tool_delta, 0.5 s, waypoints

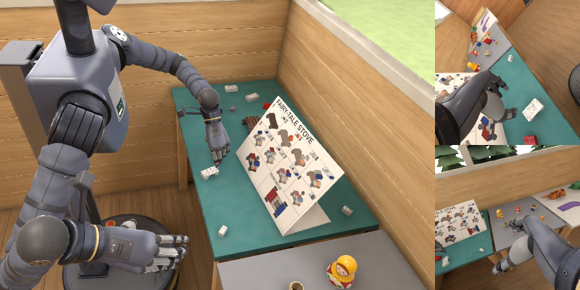R -93 581 374, 25 71 66, 93 0 -36, 96, tips 15 -12 123, 21 106 124, 4 106 125, -13 107 122, -28 104 102. L 32 830 850, 10 99 3, -26 -1 97, 30, tips 15 -16 124, 15 -78 126, 7 -44 74, -10 -40 66, -21 -39 59. Base. Camera 1723, 3 67 74, 100 -5 0

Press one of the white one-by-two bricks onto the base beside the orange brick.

R500500500t500500500 L539388512514469557501t500500500i500500500m500500500r500500499l500500499 B500500500
